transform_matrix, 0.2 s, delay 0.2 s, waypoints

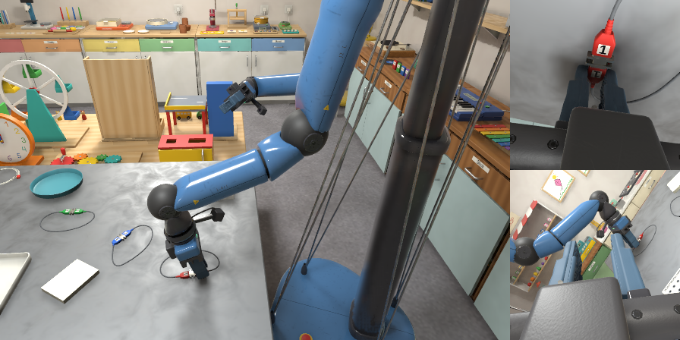R 436 -48 256, 2 100 8, 72 4 -70, 34. L 343 392 15, -22 -14 -97, 53 -85 0, 17. Base. Camera 48 919 681, 25 -80 -54, -95 -30 1
right matrix: 0.699 0.715 0.024 0.436 -0.073 0.037 0.997 -0.048 0.712 -0.698 0.078 0.256; gripper: 0.034
left matrix: 0.818 0.531 -0.219 0.343 0.513 -0.847 -0.137 0.392 -0.259 -0.001 -0.966 0.015; gripper: 0.017
base: 0.000 0.000 0.000

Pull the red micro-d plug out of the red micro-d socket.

right matrix: 0.700 0.714 0.016 0.436 -0.060 0.036 0.998 -0.046 0.711 -0.700 0.068 0.254
left matrix: 0.822 0.524 -0.223 0.343 0.508 -0.851 -0.130 0.392 -0.258 -0.007 -0.966 0.025; gripper: 0.000
